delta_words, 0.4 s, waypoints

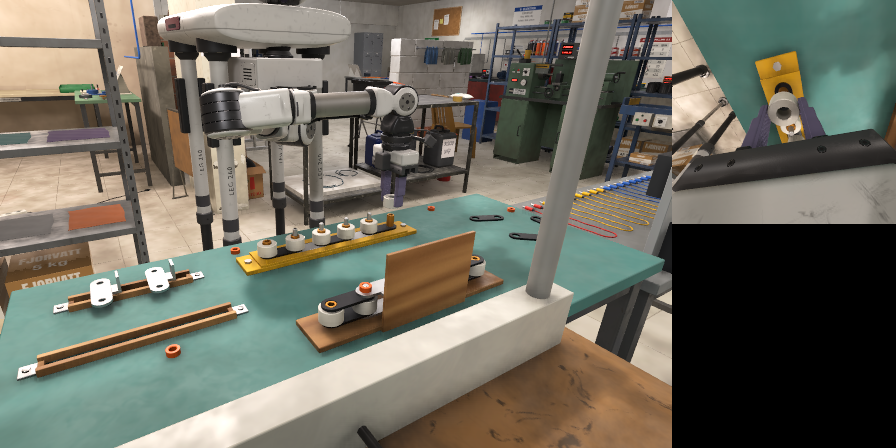R 136 310 913, 0 100 0, 51 0 -86, 38. Base. Camera 399, 1 38 92, 100 -2 0

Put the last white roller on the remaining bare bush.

R down 33 away 1 tipaway 0 close 38 B500500500
